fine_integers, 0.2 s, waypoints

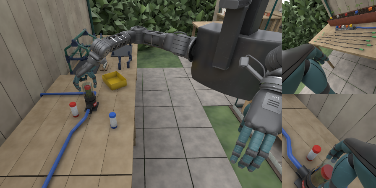R 499 -507 141, 0 0 -100, 91 -42 0, 63, tips 15 8 124, 24 86 125, 6 86 126, -10 40 66. L 448 215 283, 11 -7 -99, -97 -24 -9, 96, tips 15 12 123, 21 -106 124, 4 -106 125, -13 -107 122. Camera 801 243 614, -56 -60 -57, -73 69 -1
49866,-50691,14080,-26479,-16885,66,6345,1499,767,12433,2410,8604,12536,649,8620,12562,-1001,4048,6592,44818,21483,28328,-24587,19225,-2006,9600,1509,1197,12310,2107,-10565,12424,399,-10619,12530,-1253,-10688,12155

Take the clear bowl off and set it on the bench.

49971,-50802,14209,-29677,-10242,60,6312,1514,711,12439,2406,8586,12536,649,8635,12550,-1003,4048,6602,44818,21564,28328,-24616,19185,-2008,9600,1508,1197,12310,2107,-10565,12424,399,-10619,12530,-1253,-10689,12155
